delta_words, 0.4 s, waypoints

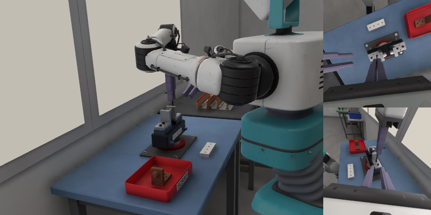R 101 304 1260, -61 58 -54, -66 0 75, 24. L 24 297 1191, 1 100 0, -58 0 -81, 4. Base. Camera 1355, -2 27 96, 100 6 0

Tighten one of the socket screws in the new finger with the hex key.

R right 0 L right 4 down 1 away 2 cw 54 close 4 B500500500
